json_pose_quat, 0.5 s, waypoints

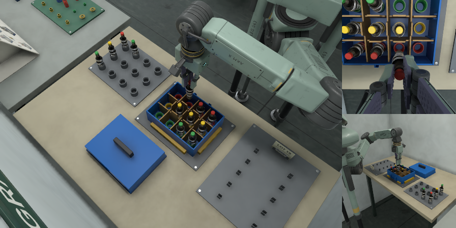R 539 -169 174, 0 0 -100, -13 -99 0, 11. Base. Camera 973 80 890, -38 -29 -88, -57 82 -2
{"arm": {"position": [0.539, -0.169, 0.174], "rotation": [0.000, 0.998, -0.066, 0.001], "gripper": 0.011}, "base": [0.000, 0.000, 0.000]}

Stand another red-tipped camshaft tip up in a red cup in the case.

{"arm": {"position": [0.539, -0.169, 0.134], "rotation": [-0.001, 0.998, -0.069, -0.001], "gripper": 0.000}}
